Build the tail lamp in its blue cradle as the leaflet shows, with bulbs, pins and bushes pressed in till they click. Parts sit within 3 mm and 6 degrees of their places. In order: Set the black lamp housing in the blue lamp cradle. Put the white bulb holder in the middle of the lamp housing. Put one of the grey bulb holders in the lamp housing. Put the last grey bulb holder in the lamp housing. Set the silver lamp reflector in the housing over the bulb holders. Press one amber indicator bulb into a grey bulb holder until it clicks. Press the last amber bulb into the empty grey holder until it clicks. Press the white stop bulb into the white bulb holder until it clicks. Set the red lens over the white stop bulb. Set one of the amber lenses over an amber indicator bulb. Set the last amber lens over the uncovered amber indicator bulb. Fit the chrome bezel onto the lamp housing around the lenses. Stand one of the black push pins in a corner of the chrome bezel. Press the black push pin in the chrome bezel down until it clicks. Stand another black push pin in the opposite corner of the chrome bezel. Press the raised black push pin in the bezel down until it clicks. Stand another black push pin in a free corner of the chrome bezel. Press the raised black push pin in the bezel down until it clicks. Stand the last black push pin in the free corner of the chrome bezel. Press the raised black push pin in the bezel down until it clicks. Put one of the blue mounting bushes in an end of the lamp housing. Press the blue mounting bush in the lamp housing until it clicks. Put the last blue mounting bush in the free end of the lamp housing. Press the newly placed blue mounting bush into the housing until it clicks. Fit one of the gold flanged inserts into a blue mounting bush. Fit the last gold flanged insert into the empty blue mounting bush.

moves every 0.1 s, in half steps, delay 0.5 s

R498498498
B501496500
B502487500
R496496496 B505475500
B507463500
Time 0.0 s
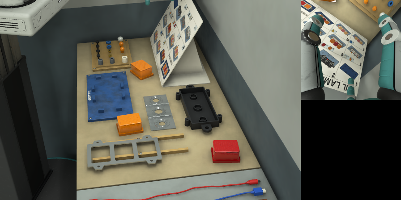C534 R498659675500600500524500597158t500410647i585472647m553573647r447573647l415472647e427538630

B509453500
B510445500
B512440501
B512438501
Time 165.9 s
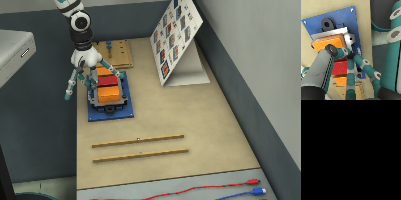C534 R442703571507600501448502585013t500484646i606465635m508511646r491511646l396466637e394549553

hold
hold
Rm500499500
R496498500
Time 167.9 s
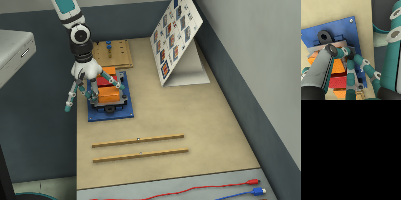C534 R442710567507600501450502586013t500484646i606465635m509511646r492511646l396466637e401553554

Rm501501500r499500500
Rt500498500r499501500
Rm501501500
Rt500497500m502502500r498502500
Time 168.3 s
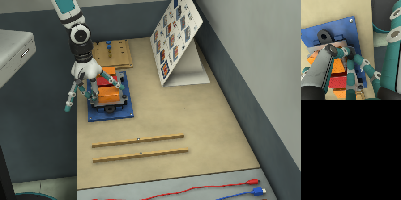C534 R442710567507600501450503586013t500484646i606465635m509511646r492511646l396467637e401553554

Rt500498500i503499497m502504500r498503500l496498497
Ri505498496r498503500l494498495
Ri506498495r499503501l494498494
R498496498m501501501l495498496
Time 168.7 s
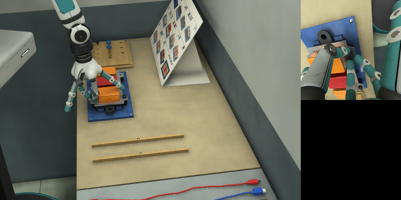C534 R442711567507600501450502586016t500482646i606465635m509512646r491512646l395467637e401553554

R498484498i502500498
R498476500i501500499l498499498
R496482500i501500499
Ri503499497
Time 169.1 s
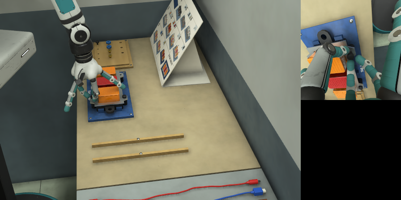C534 R442710567507600501450502586022t500480646i611464631m511515646r489515646l391465632e401553554

R498498498
hold
Rt500501501i501500499m499498500r501498500
Rt500504501m497496500r503496500
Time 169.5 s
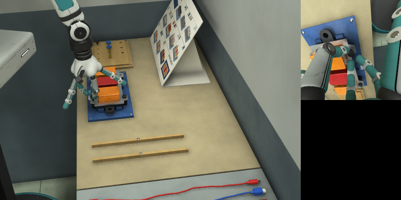C534 R442707567507600501450503586023t500480646i611464631m512516647r489516647l388464630e398551553

Rt500505500r503496500
Rt500506500i502499498m496495500r503495500
Rt500506500m496495500r503495500
Rt500508496i501499498m495494496r504494496l501500501
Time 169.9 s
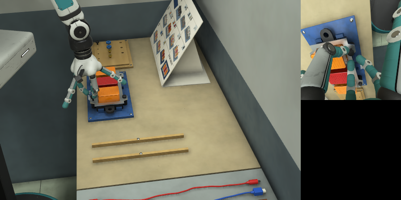C534 R442707567507600501450502586023t500480646i612464630m512516647r489516647l388463629e398551553

Rt500502499i502499498m499498499r501499499l499500500
Rm499500500r501500500
Rt500498502i504499497
R498504498i502500498
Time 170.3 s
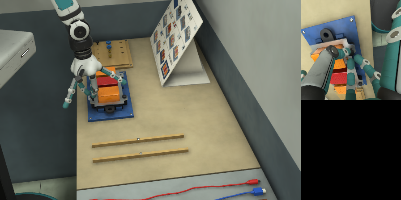C534 R442707567507600501450502586012t500486647i611464631m509511647r492511647l388463629e398551553

R498512498
R498514498
R500514500
R500516500l498499498
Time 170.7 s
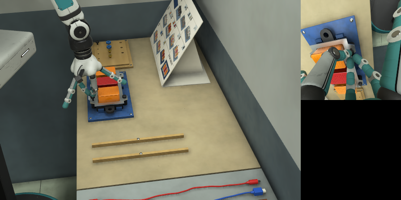C534 R442707567507600501450502586006t500490646i612463630m507509647r493509647l388464630e398551553

R498516498m499499500
R498518498
R498522498r502499500l500500499
Rt500499501m498499499
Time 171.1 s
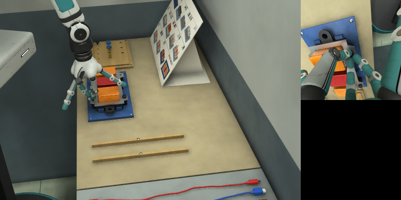C534 R442710567507600501450503586006t500490646i613464629m507509647r493509647l389464631e401553554

Rm498498499
R498506498
R498496498t500498502r503499499l500500501
R498490498m498498498
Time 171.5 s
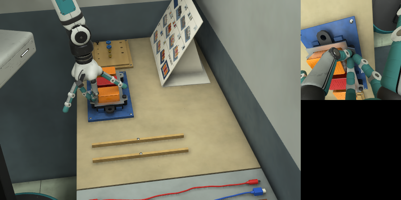C534 R442712567508600501450503586006t500491646i613464629m507509647r493509647l387463629e403554555

R498486498r503499498l500500501
Rm499499499r501500499
Rt500501499m499500500
Rl499500499
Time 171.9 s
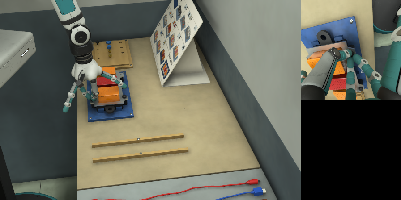C534 R442711567507600501450503586006t500490647i613464629m507509647r493509648l387463629e402554554

hold
R498494498t500499500m500501500r500501500
R498480498t500495500m502504500r498504500l498499498
R498466502t500492500m504507500r496507500
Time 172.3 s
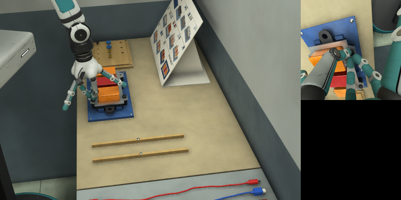C534 R442710567507600501450503586006t500489648i613464629m507508646r493508647l388464630e401553554

R497462518500502500500t500492500m504507500r496507500
R496468538500504502500
R494478564500506502500r498502500
R493486588500510502500
R492492600500514502500
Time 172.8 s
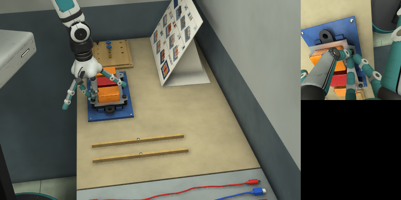C534 R442707567507600501450502586010t500487647i613464629m508510647r492511647l388464630e397551553

R492496602500516502500
R492500602500518504500
R492500604500518504500
R492502604500520504500
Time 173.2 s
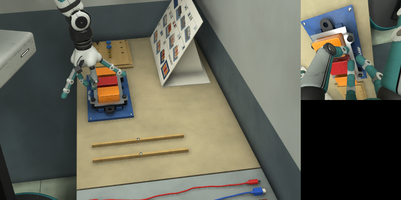C534 R442701578507600501453502588023t500480647i613464629m512516647r489516646l387463629e393550557

R492504604502522504500
R494504602502522504500
R494504602502520504500
R492504604502520504500
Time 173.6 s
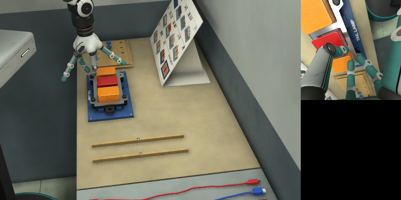C534 R440701600504600498465503593024t500480647i613464629m512516647r488516646l387463629e393553568

R492504604500522504500
R492504602500522504500
R492506602502520504500
R492506602502520504500
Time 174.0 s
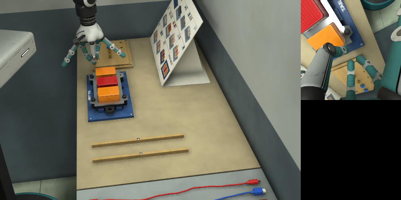C534 R439702620502600497478503598024t500480647i613464629m512516647r488516646l387463629e394558577

R494506602502520504500
R494508602502518502500
R492512602502514502500
R493516596502512502500
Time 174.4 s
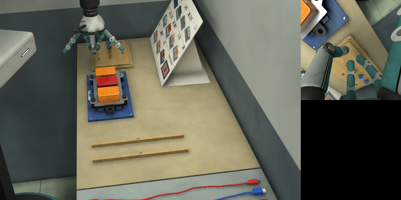C534 R437703646498600497496503600024t500480647i613464629m512516647r488516646l387463629e396568592

R493520586502510502500
R495524560504508500500
R498524534
R499512514502502500500
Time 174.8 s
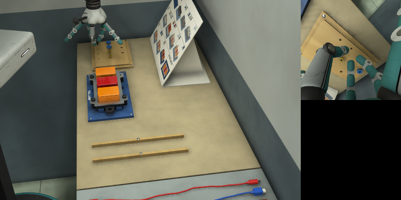C534 R435705666495600497509503600024t500480647i613464629m512516647r488516646l387463629e396577601

R498502502
hold
hold
R500508506
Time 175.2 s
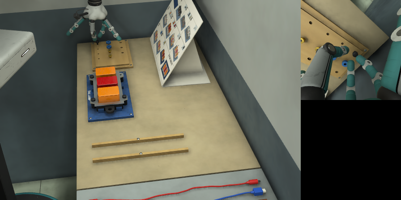C534 R434709685493600498517503599024t500480647i613464629m512516647r488516646l387463629e396591610

R499518512
R500524508
R500518500
R498510496
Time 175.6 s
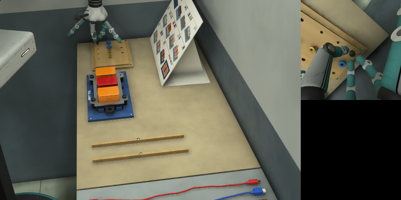C534 R434711687493600499518503598024t500480647i613464629m512516647r488516646l387463629e397594611

hold
hold
hold
Rt500504500m498497500r502497500
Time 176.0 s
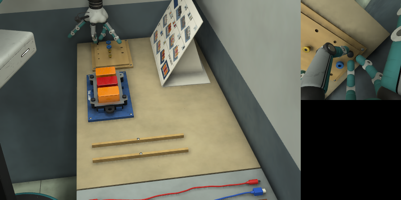C534 R434715689493600499518503598024t500480647i613464629m512516647r488516646l387463629e397598613

Rt500505500m497495500r503496500
hold
Rt500503499i498500502m498497499r501498499l501501501
R498492498t500501500i499500500r501499500l501500500
R498480498
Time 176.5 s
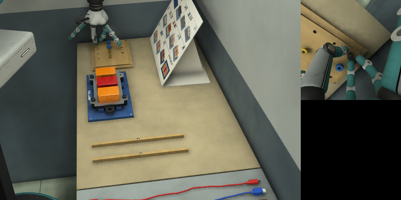C534 R434716688493600499518502598023t500481647i613464629m512516647r489516646l387463629e397598613

R503464490500498500500i501500499l497499497
R509450474l498499498
R517448451t500501499m499500500
R526458425500498500500l496499496
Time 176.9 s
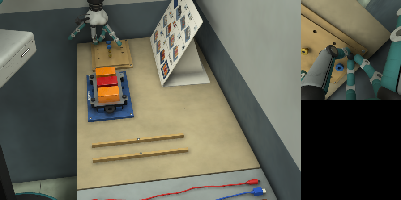C534 R434716688493600499518502598014t500485647i613463629m509512647r491512646l388464630e397598613

R533470410t500501499l496499496
R535480404500498500500r501499500
R536488402500498500500t500501500
R536492402500496500500m499499500r501498499
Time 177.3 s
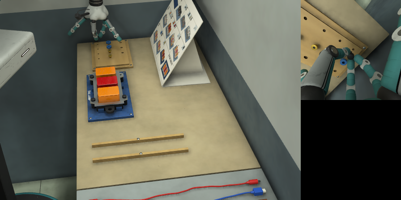C534 R435708685493600499517502599014t500485647i613463628m509512646r491512647l390464632e397593610

R535494404
R535496404498498500500
R536498402498498500500
R536498402498496500500r501499499
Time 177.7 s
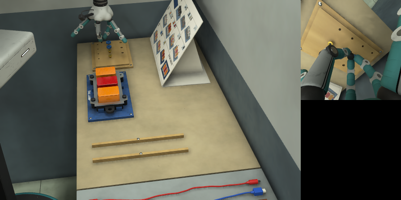C534 R444703663493600500515501599014t500485646i613463629m509512647r491512647l390464631e400577598

R536498402t500502499
R536500402500498500500
R535504406500498500500m500499499
R531512412
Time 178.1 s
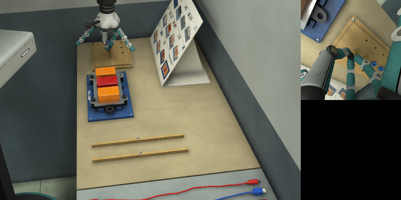C534 R451702645493600499513502599013t500485647i613463629m508512647r491512647l390464631e403572590

R524518429498498498500r502499499
R515522455m499499499
R505520476
Rr501498499
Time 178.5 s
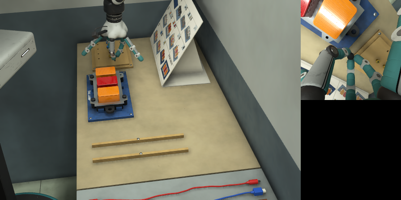C534 R460702624493600500511501599013t500485647i613463629m508512647r491512647l390464631e407568580

R498500498
R498496500500500500500
hold
R498498498
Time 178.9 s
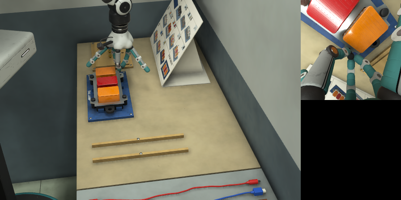C534 R465707611493600499510502599013t500485647i613463629m509512646r492512647l390464631e411568575

hold
R498500498
R498504498
R498506498
R496508500t500502499
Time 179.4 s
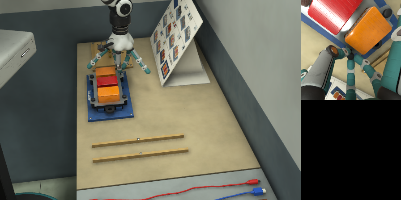C534 R465708610493600499510502599013t500485647i613463629m509512646r491512647l390464631e412568575

R496506500
R498506500
R500504498m499499500
R498502498
hold
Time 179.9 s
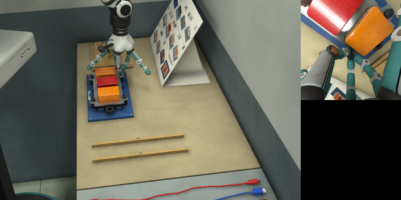C534 R465709610493600499510502599013t500485647i613463629m509512646r491512647l390464631e413569575

hold
Rr501498500
Rt500498499m501503500r499501500
Rt500495499m503505499r497503500
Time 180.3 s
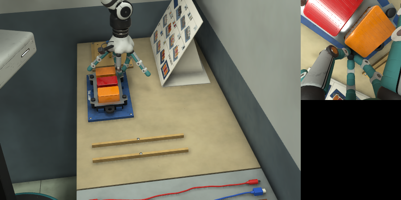C534 R465710610493600499510502599013t500486647i613463629m509512646r491512646l390464631e413570575

Rt500494499m503506499r497504499
Rt500496500m503503500r497504500
Rt500498501m501501501
Rt500500501
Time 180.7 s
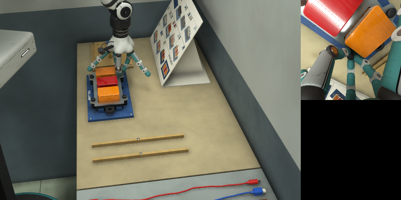C534 R465710610493600499510502599013t500485646i613463629m509512647r491512647l390464631e413570575

R498490500
R498478500
R498476498
R498486498
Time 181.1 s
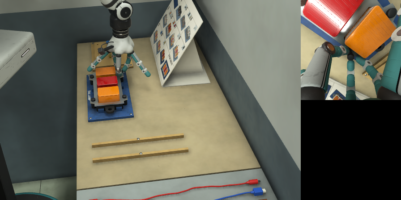C534 R465711610493600499510502599024t500480646i613463629m512517646r488516646l389464631e413570575

hold
hold
Rt500503500m498497500r502498500l498499498
Rt500505500m497495500r504495500
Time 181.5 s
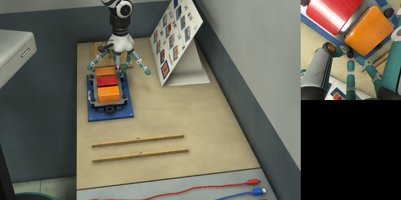C534 R465708611494600499510502599024t500480646i613463629m512516647r488516646l389464631e413569575

Rr504494500
Rt500505500m497495500r503496500
Rt500505500m497496500r503496500
Rt500501500m499499499r501499499
Rt500507496i497501502m495493496r505493496l500500499
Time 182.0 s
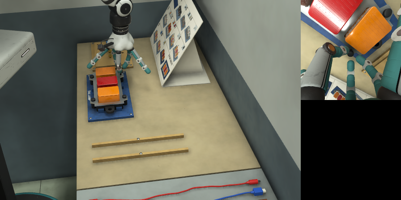C534 R465707610493600499510502599021t500482646i613463629m511515647r488516647l389464631e412568574

Rt500501500i500500501m499499500r501499500l498500498
R498500498t500505498i499500501m497496498r503497498l499500499
R498506498t500510494i497501502m493492493r507492494l500501500
R496512498t500516489i494502505m489487489r511487490l503501503
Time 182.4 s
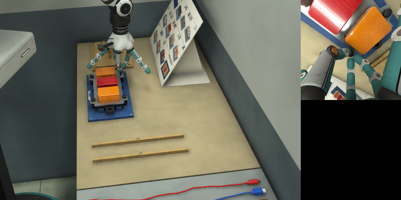C534 R465707610493600499510502599010t500487647i613463629m508510647r492511647l389464631e412568574

R496514500t500511493i494502505m491490492r509491493l505502504
R496516500t500507496i494502505m493494495r507494495l505501504
R498516498i494502505m493494495l505501504
R494520498i494502504l505501504
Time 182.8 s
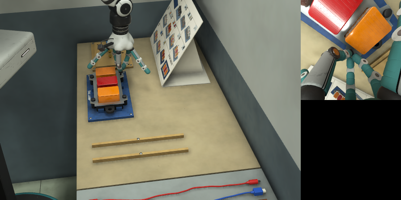C534 R465707610493600499510502599004t500491645i612464630m507507646r493508646l391464632e412568574

R494524496i494502504r506494495l503501502
R496524496t500505497i493502504
R496518496i493502504r506494495
R496512496i493502504
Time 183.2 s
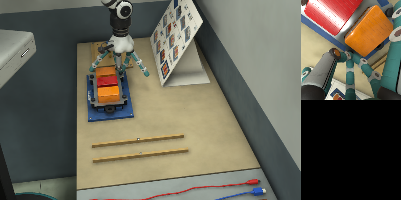C534 R465710611494600499510502599000t500495642i605466636m506505645r494505644l396466637e413570575

R496504496t500505497r507493495
R496494496t500506497m492492494
R496488494i494502504
R498486496t500505497i494502503m494494495r506494495l497499498
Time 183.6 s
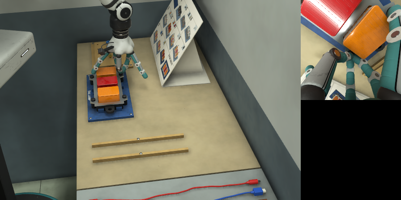C534 R465711611494600499510502599000t500496642i599468640m506506645r494506645l403468642e414571576

Rt500494504i512496492m500503502r500503502l483495486
R498496500500500500500i521493484
R498498500i518494486
Ri508497493l493498494
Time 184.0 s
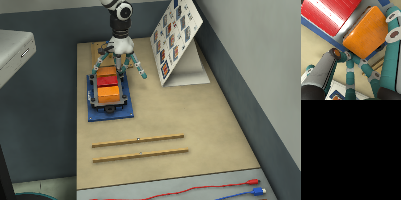C534 R465711611493600499510502599000t500495643i597468641m506505645r494506645l403468642e414570576

R498488498t500497500m501503500r499503500
R498470498t500494500m503506500r497505500l496499496
R496458506t500491500i499500501m505508500r495508500l499499498
R491458518t500489500m506509500r494509500l499499499
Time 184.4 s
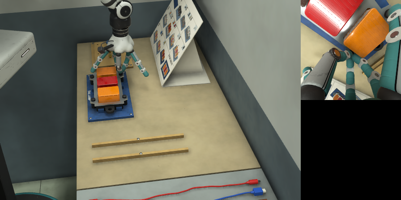C534 R465710610493600499510502599003t500491646i605466635m507507647r493507646l394466635e413570575

R488468543500500498500t500491500m505508500r495508500l497499497
R480482571498498496500l497499497
R475494589498498496500m502503500
R473502597500498494500
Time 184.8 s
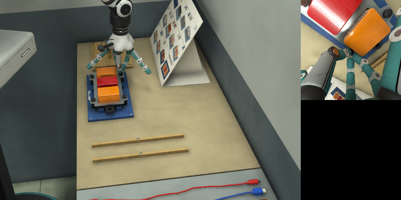C534 R465706611493600499510502599012t500485647i614463628m508511647r491511647l388464630e411567574

R472508599500496494500
R472508599500496492500
R474510599500496492500
R474512599500496492500
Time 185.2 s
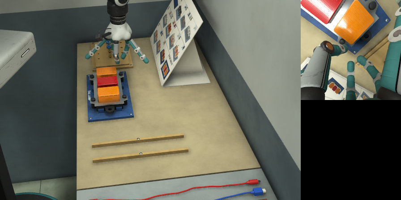C534 R462700622495600498509503600032t500475647i613463629m514520647r486520647l388464630e407567580

R473514597500496492500
R473514597500498492500
R475518595500498494500
R477524587500498496500
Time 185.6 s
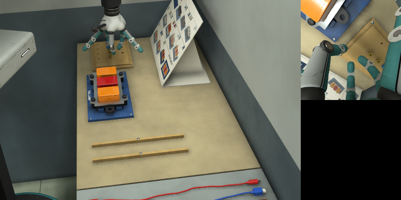C534 R457702644500600497507503600034t500475647i613463629m515520647r485520647l389464631e404573591

R480528567502498496500
R488530541
R493522518
R498510504
